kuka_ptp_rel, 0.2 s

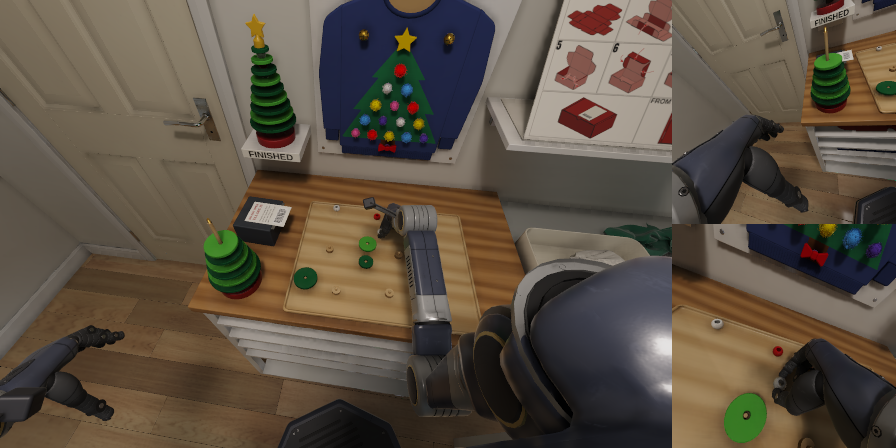R joints 19 12 2 94 1 -66 24, 519 -343 27, 18 21 -96, 77 -64 0, 7, tips 15 30 124, 15 61 125, 6 43 71, -10 40 62, -21 39 56. L joints -63 -45 89 134 61 -81 14, 332 271 167, 0 -26 -97, -100 0 0, 96, tips 15 12 123, 21 -106 124, 4 -106 125, -13 -107 122, -28 -104 102. Torso joints 619. Base. Head -22 50. Camera 104 -28 656, 60 -24 -77, -37 -93 0

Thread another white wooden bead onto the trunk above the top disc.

R: PTP_REL {A1 -0.72, A2 1.98, A3 -0.27, A4 3.90, A5 -0.69, A6 -5.86, A7 1.05}
R: GRIP(0.0)
R: SET_middle({middle_x 0.0, middle_y 0.0, middle_z -0.9})
R: SET_ring({ring_x 0.1, ring_y -0.1, ring_z -1.3})
R: SET_little({little_x -0.3, little_y 0.5, little_z -1.1})
